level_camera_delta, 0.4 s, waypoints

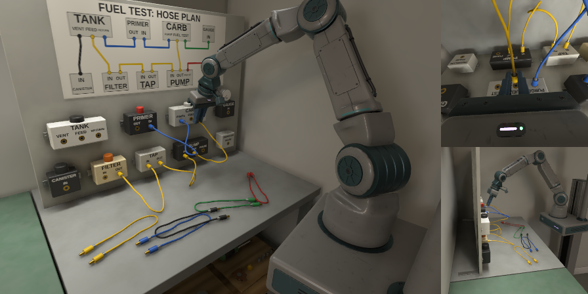R -75 276 967, -26 92 30, -76 0 -65, 12. Camera 509, 2 37 93, 100 -4 0

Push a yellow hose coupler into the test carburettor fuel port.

R497501504500500500488
